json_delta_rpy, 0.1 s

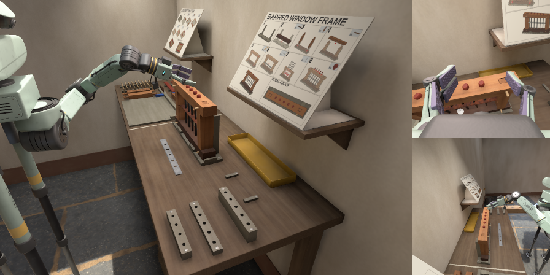R 766 87 351, 92 -9 -38, -14 -98 -13, 98. Base. Camera 444 -871 622, 33 81 -48, 93 -38 0

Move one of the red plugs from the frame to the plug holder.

{"arm": {"position": {"x": -2.1, "y": -1.0, "z": -1.1}, "rotation": {"roll": -0.2, "pitch": 3.9, "yaw": 0.8}, "grip": 0.52}}
